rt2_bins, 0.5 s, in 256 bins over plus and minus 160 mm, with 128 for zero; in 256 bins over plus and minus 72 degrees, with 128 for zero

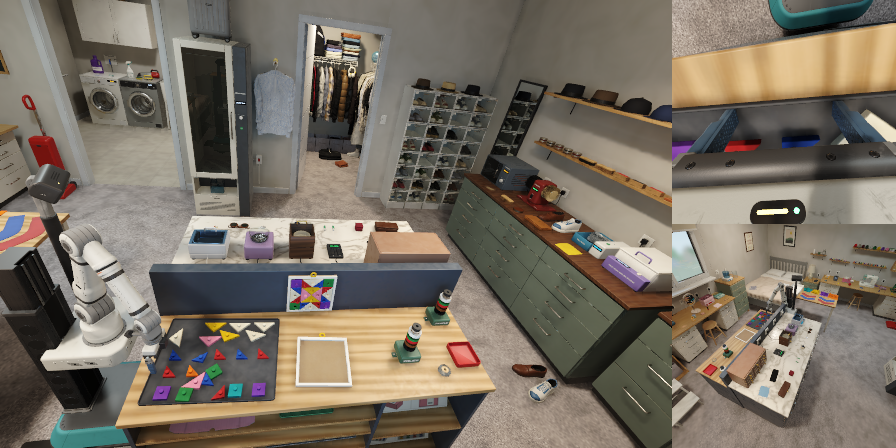R 349 -190 19, 1 0 -100, 5 100 0, 110. Base. Camera 802 -1061 1255, 20 83 -53, 98 -16 13

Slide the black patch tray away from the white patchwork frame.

0 77 120 128 128 128 130 0 128 128 128
